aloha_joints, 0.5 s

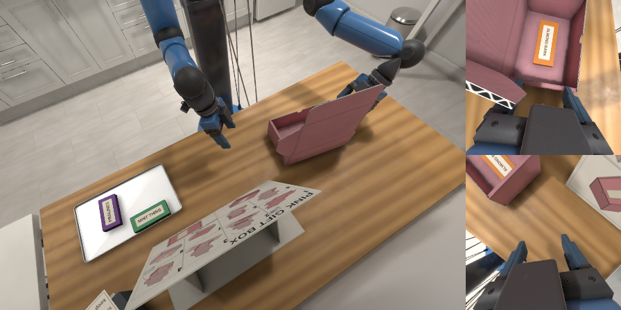R joints 8 -5 113 17 -97 -53, 444 -199 120, 22 26 -94, 76 -65 0, 69. L joints 13 24 65 31 -101 -109, 548 205 85, -9 -54 -84, -99 16 0, 80. Torso joints 785. Base. Camera 811 -344 692, -45 19 -87, 49 87 -6
[0.218, 0.424, 1.132, 0.538, -1.761, -1.896, 0.85, 0.133, -0.088, 1.979, 0.298, -1.692, -0.934, 0.73, 0.785, 0.000, 0.000, 0.000]

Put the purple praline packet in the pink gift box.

[0.216, 0.420, 1.129, 0.536, -1.749, -1.895, 0.85, 0.471, -0.082, 1.954, 0.303, -1.691, -1.015, 0.73, 0.785, 0.000, 0.000, 0.000]
